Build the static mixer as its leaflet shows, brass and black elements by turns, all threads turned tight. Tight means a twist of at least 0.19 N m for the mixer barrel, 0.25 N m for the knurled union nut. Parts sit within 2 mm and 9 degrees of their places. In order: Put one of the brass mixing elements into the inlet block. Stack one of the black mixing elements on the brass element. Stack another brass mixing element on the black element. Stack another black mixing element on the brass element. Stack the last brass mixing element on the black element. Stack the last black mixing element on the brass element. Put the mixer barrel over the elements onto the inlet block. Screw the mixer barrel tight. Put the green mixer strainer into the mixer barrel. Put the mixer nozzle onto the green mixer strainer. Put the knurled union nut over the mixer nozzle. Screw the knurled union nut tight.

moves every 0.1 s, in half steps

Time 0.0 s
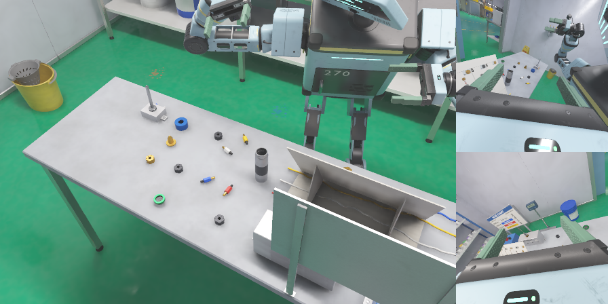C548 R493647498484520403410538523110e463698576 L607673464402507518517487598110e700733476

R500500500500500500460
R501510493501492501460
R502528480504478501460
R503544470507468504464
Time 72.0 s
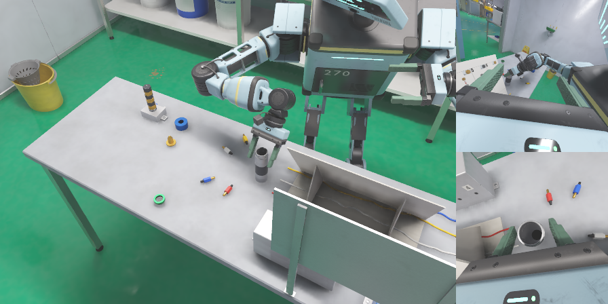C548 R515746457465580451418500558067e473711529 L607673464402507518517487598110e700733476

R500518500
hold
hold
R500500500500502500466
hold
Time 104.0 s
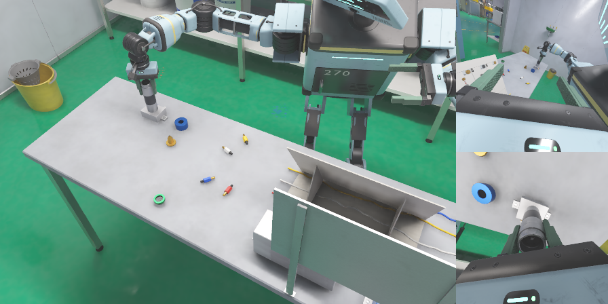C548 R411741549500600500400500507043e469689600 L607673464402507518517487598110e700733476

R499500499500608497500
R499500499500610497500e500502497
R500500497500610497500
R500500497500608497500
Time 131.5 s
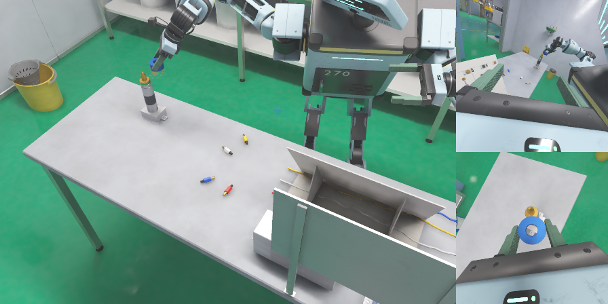C548 R422709550439579495491500600051e489669622 L607673464402507518517487598110e700733476

R456500495
R453500495
R456500495
R462502494
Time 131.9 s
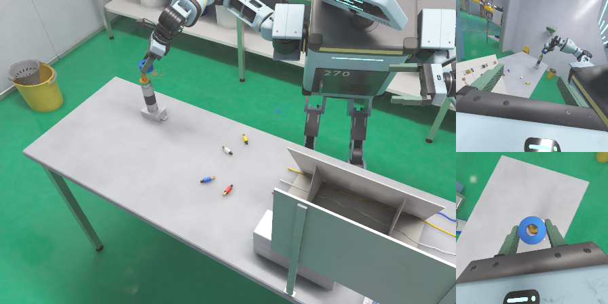C548 R412709549439579495491499600051e485671618 L607673464402507518517487598110e700733476

R476510497
R491518497
R499520499
R500522500
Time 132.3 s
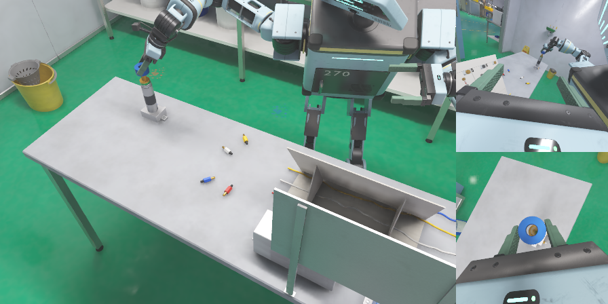C548 R408713548439579495491500600051e483672617 L607673464402507518517487598110e700733476

R501528501
R501536501
R500540500
R499538499e496514502
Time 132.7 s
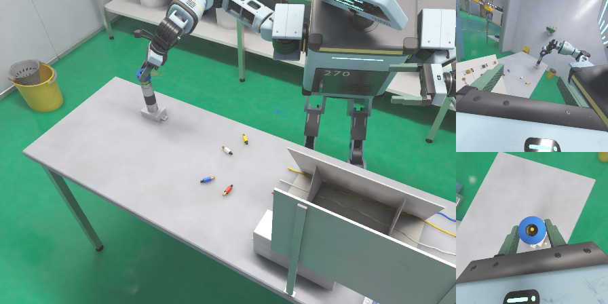C548 R409720549439579495491500600051e483673617 L607673464402507518517487598110e700733476

R500532500
R500522500
hold
R500508500
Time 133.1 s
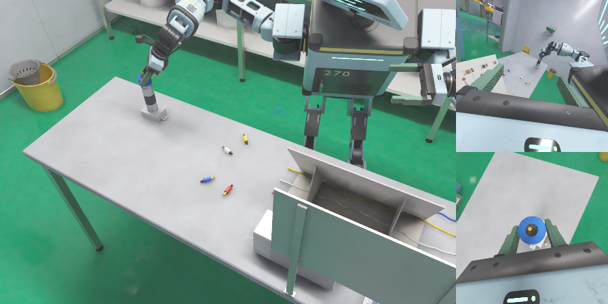C548 R408724549438579495491499600051e483674617 L607673464402507518517487598110e700733476

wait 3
R500506500
R500502500
R497502500
hold
R497502497
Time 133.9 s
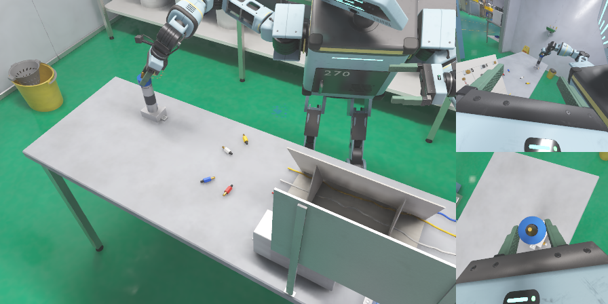C548 R408724549439579495491499600051e482674617 L607673464402507518517487598110e700733476

R501502496
hold
R506502497
R506502500
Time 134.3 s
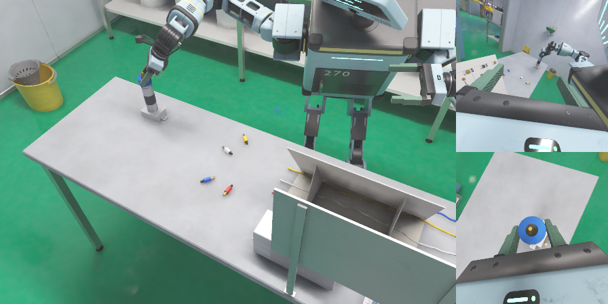C548 R409724548438579495491499600051e482674617 L607673464402507518517487598110e700733476

R504502501
R503502503
R500502506
R497500503
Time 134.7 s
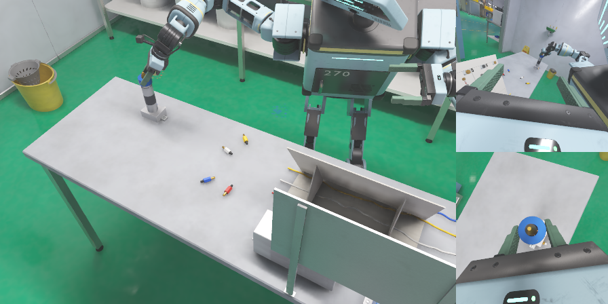C548 R409725549439579495491500600051e483674617 L607673464402507518517487598110e700733476

R496500502
R496500499
R494500497
R497500497
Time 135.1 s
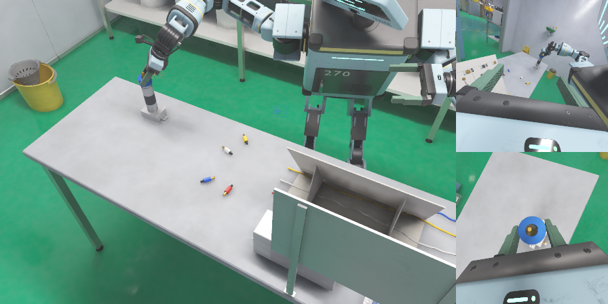C548 R409725549439579495491499600051e483674617 L607673464402507518517487598110e700733476

R500500497
R499502499
R499504499
hold
hold
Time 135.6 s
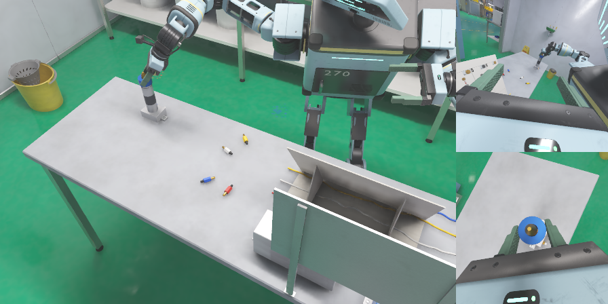C548 R409725549439579495491500600051e483674617 L607673464402507518517487598110e700733476

hold
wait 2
R499502499500510500500
R500502500500520500500
R500502500500532500500
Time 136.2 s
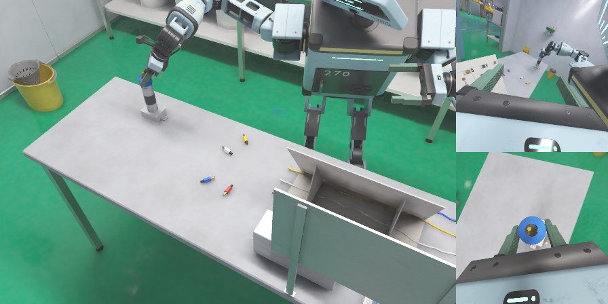C548 R409725549439579501501500600051e482674615 L607673464402507518517487598110e700733476

R501502501500542500500
R501502501500546500500e470512461
R501502501500544500500
R501502501500536500500
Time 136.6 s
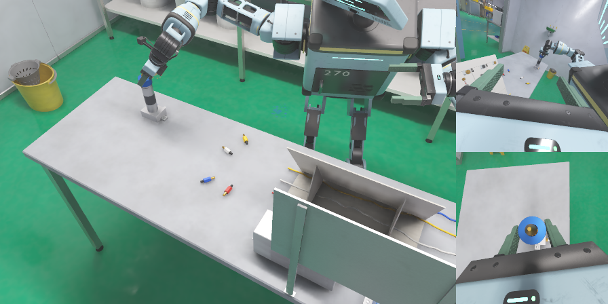C548 R409725550442579521533500594051e476675608 L607673464402507518517487598110e700733476

R501502501500526500523
R501502499500514500500
hold
R500500500
R500498500
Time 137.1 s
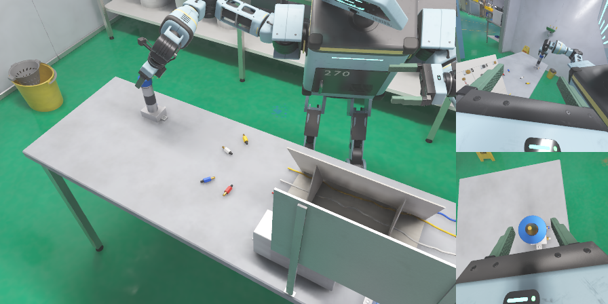C548 R409725550444579526542500591074e474676604 L607673464402507518517487598110e700733476

R500484500504494496500
R503470500508484491500
R504468498514472483500
R504470498520458478500
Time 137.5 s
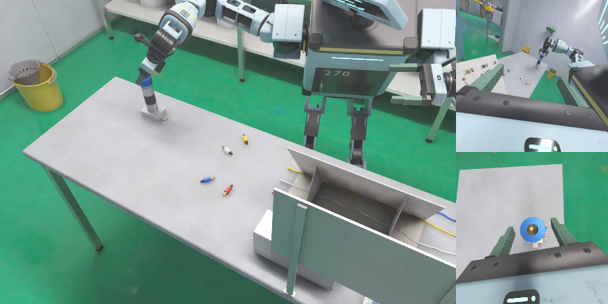C548 R409720550447581525531491595074e474675605 L607673464402507518517487598110e700733476

R504476498527442471500e500494497
R503480500531430466500e498498496
R503484497531420463500e497498494
R503488497533414462500e497498492
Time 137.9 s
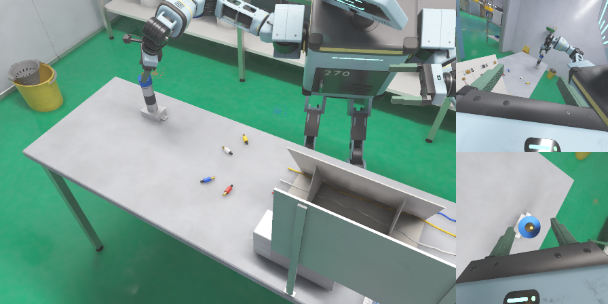C548 R410715549457588519476469592074e474674604 L607673464402507518517487598110e700733476

R503492500530410465500e495502493
R503494500528406466500
R501496499524402468500
R501498499523400469500
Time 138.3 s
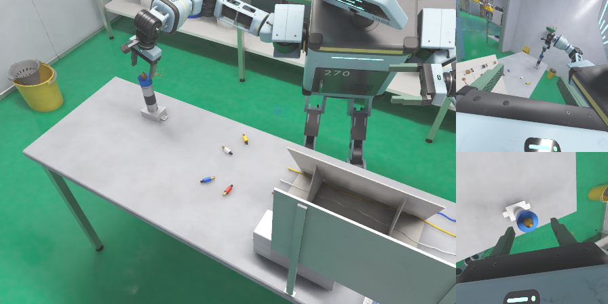C548 R411714549470595513417468545074e473674602 L607673464402507518517487598110e700733476

R503498500520400472500e494508492
R503500500516400474500
R500502500513398477500
R500502500512398478500
